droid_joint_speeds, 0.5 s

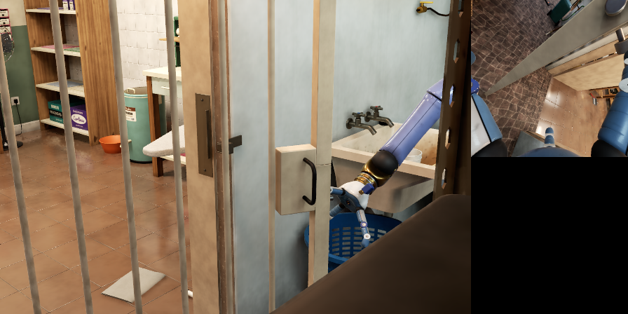R joints -100 15 -39 130 -41 -30 105, 247 516 922, 17 86 -49, 95 -1 32, 142, tips 0 -109 127, 95 55 129, -96 55 129. Torso joints 393. Camera -498 1661 1549, 65 -70 -31, -74 -67 -2

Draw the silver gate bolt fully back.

[0.07, 0.07, 0.06, -0.11, -0.08, 0.02, 0.11, 0.00, 0.000, 0.000, 0.000, 0.000, 0.000, 0.000, 0.000, 0.000, 0.000, 0.000]
